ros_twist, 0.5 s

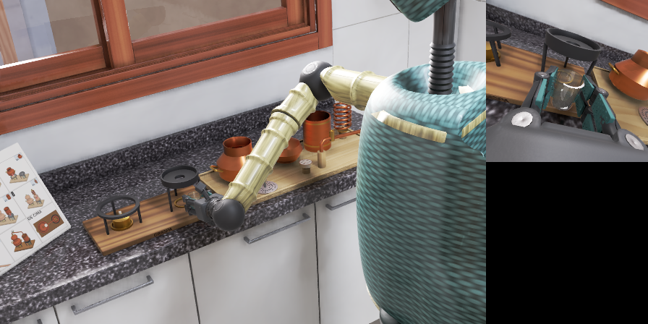R 793 1 990, 91 -31 -27, -33 -95 0, 43. Base. Camera -417 1026 1896, 62 -64 -45, -74 -66 -9

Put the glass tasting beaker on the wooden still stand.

twist: {linear: {x: 0.009, y: 0.009, z: -0.004}, angular: {x: 0.00, y: 0.00, z: 0.00}}
gripper: {position: 0.039}
cmd_vel: {linear: {x: 0.000, y: 0.000}, angular: {z: 0.000}}
